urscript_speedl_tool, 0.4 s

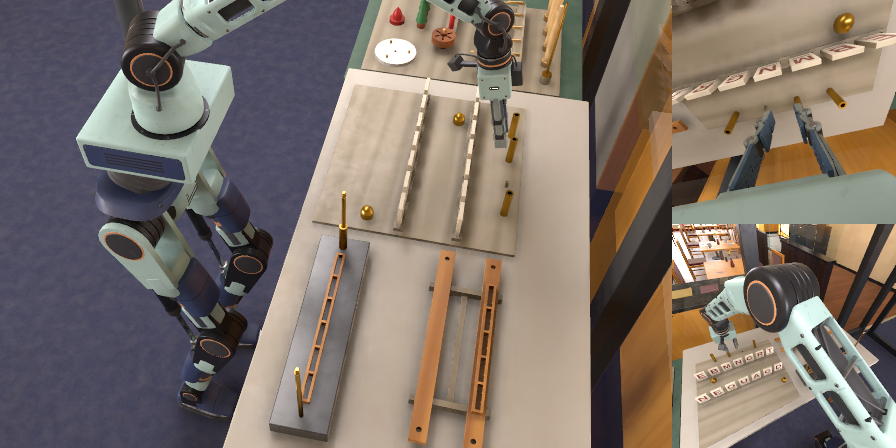R 347 1027 1089, 24 97 -6, 21 1 98, 36. Base. Camera 1145, 0 77 63, 100 0 0

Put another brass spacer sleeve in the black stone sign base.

speedl(in_tool([-0.040, 0.063, 0.043, 0.00, -0.01, 0.00]), a=5)
rq_move(188)
set_base([0.000, 0.000, 0.000])
